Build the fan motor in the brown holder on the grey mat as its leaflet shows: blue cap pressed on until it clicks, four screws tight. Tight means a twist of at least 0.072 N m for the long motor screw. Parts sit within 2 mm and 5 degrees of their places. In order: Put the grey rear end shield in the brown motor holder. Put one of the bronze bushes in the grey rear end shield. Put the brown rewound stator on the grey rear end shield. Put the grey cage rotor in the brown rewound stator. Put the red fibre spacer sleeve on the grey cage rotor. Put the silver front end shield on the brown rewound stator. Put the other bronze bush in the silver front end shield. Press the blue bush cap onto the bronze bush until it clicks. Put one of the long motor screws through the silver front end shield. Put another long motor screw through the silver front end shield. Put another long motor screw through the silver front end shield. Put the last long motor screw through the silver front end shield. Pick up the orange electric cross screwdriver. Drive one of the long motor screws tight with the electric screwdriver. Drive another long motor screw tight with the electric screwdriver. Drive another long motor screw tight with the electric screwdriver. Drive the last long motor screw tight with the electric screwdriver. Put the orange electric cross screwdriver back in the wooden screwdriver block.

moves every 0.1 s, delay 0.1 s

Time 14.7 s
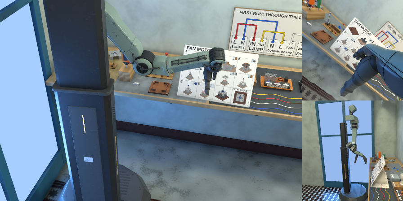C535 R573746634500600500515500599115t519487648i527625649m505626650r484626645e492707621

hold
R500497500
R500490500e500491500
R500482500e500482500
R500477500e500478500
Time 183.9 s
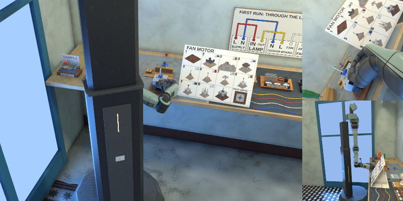C535 R521776691461505592591515538000t523545629i525562631m508554576r487551567e444726634

R500500500
hold
hold
hold
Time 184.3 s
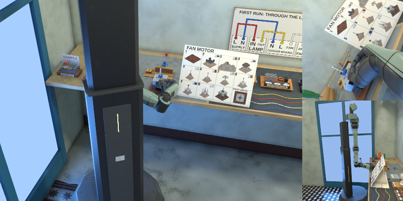C535 R521776690461506592591515538000t523545629i525562631m508554576r487551567e444726634

hold
R500498500
R500495500
R499492499t500504498i501497498
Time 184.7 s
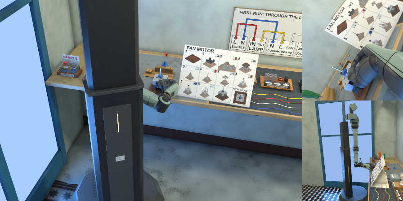C535 R521776690461506592591515538000t523545629i525562631m508554576r487551567e444726634

R499489499t499502499i500498499m500500501r500500501
R500485501m500499503r500499503
R501483502501500500500
R501484502t500503498i501497498m500500503
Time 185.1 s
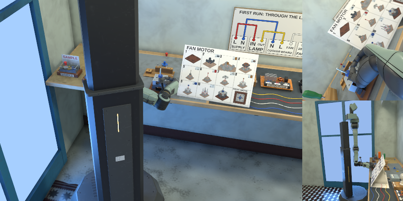C535 R521771690461506592591515538000t522546629i525562631m508554577r487551568e440726635

R501486503m500500501
R500492502
Rt500502499i500498499
R500499500m500500501r500500501
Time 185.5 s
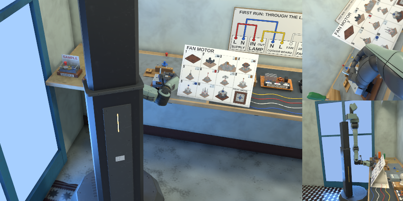C535 R521765691461506592591515538000t522546629i526562631m508553579r487550570e438725635

hold
hold
R500499501501498503500
R499496502502496507500
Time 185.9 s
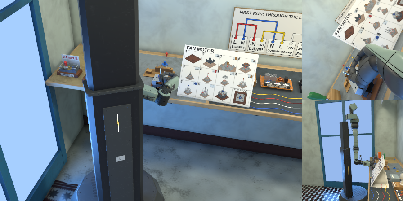C535 R521765691461506592591515538000t522546629i525562631m508553580r487550571e438725635

R499494503502495510500
R499493503502494512500
R499492504503493513500
R498492504503493514500
